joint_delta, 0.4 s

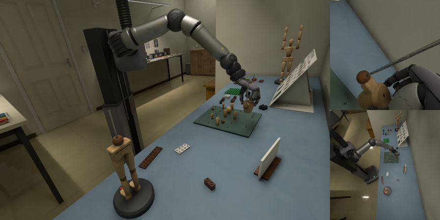R joints 110 -7 -16 69 -22 -14 54, 643 -240 854, -4 -6 -100, 87 -50 -1, 22, tips 12 16 105, 13 63 105, 5 38 53, -9 36 48. Torso joints 780. Base. Camera 432 -922 1143, -22 89 -40, 98 19 -12

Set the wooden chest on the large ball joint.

R493499498497497503506485t502512498i500487498m500500500r500500500 T544 B500500500
